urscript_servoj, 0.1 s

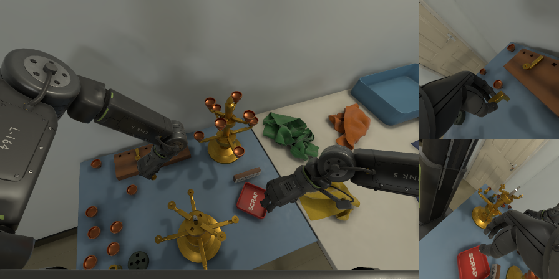R joints 78 71 -114 128 -81 42 116, 293 -182 182, 0 0 -100, -26 97 0, 20, tips 13 23 105, 20 56 105, 5 56 106, -8 34 55, -18 33 50. L joints 93 16 -140 94 -87 77 5, 426 193 121, 1 0 -100, 32 -95 0, 7, tips 12 -28 104, 20 -48 106, 5 -49 105, -8 -35 47, -18 -35 43. Torso joints 869. Base. Head 0 54. Camera 127 -1 729, 58 0 -81, 0 -100 0
servoj([1.3593, 1.2437, -1.9887, 2.2377, -1.4101, 0.7339, 2.0281]) # right
rq_move(191) # right
set_thumb([0.013, 0.023, 0.105]) # right
set_index([0.020, 0.056, 0.105]) # right
set_middle([0.005, 0.056, 0.106]) # right
set_ring([-0.008, 0.034, 0.055]) # right
set_little([-0.018, 0.033, 0.050]) # right
servoj([1.6159, 0.2748, -2.4482, 1.6380, -1.5249, 1.3449, 0.0800]) # left
rq_move(231) # left
set_thumb([0.012, -0.028, 0.104]) # left
set_index([0.020, -0.048, 0.106]) # left
set_middle([0.005, -0.049, 0.105]) # left
set_ring([-0.008, -0.035, 0.047]) # left
set_little([-0.018, -0.035, 0.043]) # left
set_torso([0.869])
set_base([0.000, 0.000, 0.0000])
set_head([0.0009, 0.9496])

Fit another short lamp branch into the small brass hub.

servoj([1.3649, 1.2467, -1.9858, 2.2433, -1.4080, 0.7394, 2.0330]) # right
rq_move(189) # right
set_middle([0.005, 0.056, 0.105]) # right
servoj([1.6164, 0.2309, -2.3796, 1.6285, -1.3197, 1.3786, 0.2857]) # left
rq_move(255) # left
set_thumb([0.014, -0.041, 0.100]) # left
set_index([0.019, -0.042, 0.104]) # left
set_middle([0.005, -0.043, 0.102]) # left
set_little([-0.018, -0.034, 0.043]) # left
set_torso([0.867])
set_head([0.0035, 0.9493])
